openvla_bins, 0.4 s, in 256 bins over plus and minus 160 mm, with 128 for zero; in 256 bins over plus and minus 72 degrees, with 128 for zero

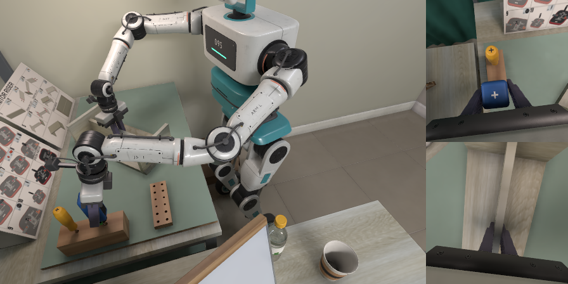R -409 -15 1086, 4 72 69, 46 -63 63, 16. L -343 207 700, -26 75 61, -29 -66 70, 57. Base. Camera 1534, -4 -72 -69

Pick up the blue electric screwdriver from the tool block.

128 128 128 128 128 128 0 128 128 128 128 128 128 64 128 128 128
